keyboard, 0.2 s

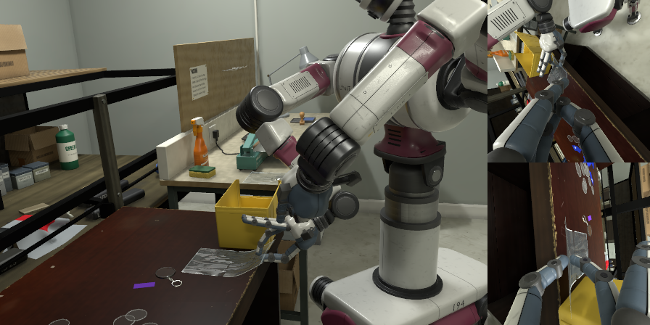R 21 534 1023, -88 46 -14, -48 -86 15, 0, tips 0 -9 146, 23 101 131, 0 8 148, -23 98 133. L 78 343 793, -16 74 65, 18 67 -72, 0, tips 0 -25 136, 23 -9 155, 0 -32 156, -23 -9 155. Camera 1292, -2 28 96, 100 6 0

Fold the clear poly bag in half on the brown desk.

R> r4 thumb 0 3 0 middle 0 -4 0 L> thumb 0 -2 -1
